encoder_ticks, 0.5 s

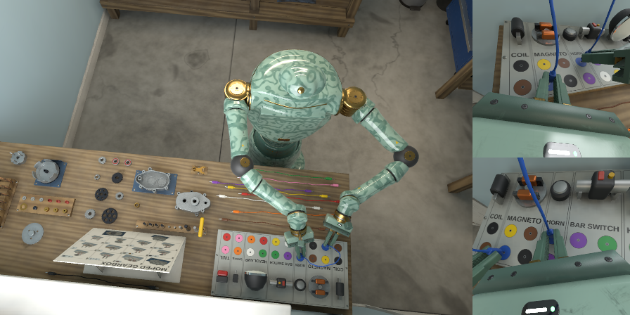R joints 100 -2 -105 58 72 -55 76, 706 73 61, 67 22 -70, 31 -95 0, 11. L joints 95 50 -103 103 31 -39 84, 656 188 61, 81 -32 -50, -37 -93 -1, 11. Torso joints 263. Base. Camera 800 -202 1477, -34 -2 -94, -7 100 1
3183,2020,857,2703,2870,1418,2908,11,3125,2616,873,3224,2404,1605,3001,11,263,0,0,2048

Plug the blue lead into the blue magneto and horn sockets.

3182,2019,858,2700,2876,1417,2903,0,3133,2619,869,3230,2422,1599,2994,0,263,0,0,2048
